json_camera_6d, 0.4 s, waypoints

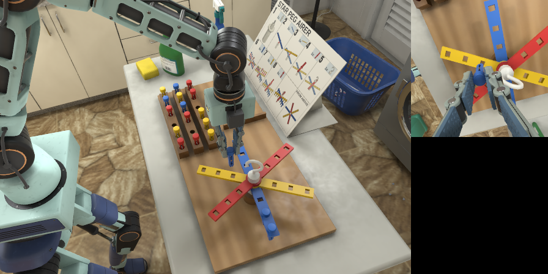R 61 27 792, 7 64 76, 97 -23 11, 19. Base. Camera 843, -8 -65 -76
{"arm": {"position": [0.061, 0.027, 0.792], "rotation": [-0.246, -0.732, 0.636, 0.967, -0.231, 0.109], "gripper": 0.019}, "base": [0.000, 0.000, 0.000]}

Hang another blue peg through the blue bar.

{"arm": {"position": [0.118, 0.080, 0.747], "rotation": [-0.234, -0.736, 0.635, 0.970, -0.225, 0.097], "gripper": 0.000}, "base": [0.000, 0.000, 0.000]}
